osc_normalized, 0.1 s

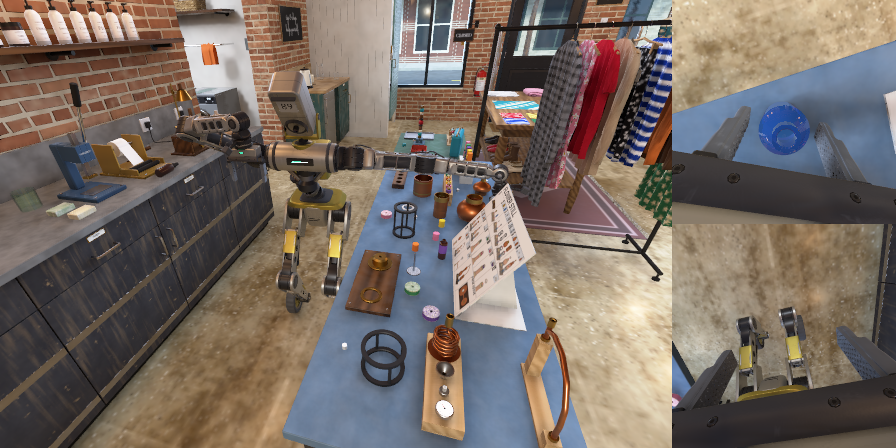R 315 -134 281, 0 0 -100, 0 -100 0, 110. L 85 850 37, 16 24 -96, 82 -57 0, 71. Base. Camera 1357 442 751, -83 -20 -51, -21 98 -4

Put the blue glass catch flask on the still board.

[0.000, 0.000, 0.000, 0.000, 0.000, 0.000, -1.00, 0.000, 0.000, 0.000, 0.000, 0.000, 0.000, 0.43, 0.000, 0.000, 0.000]
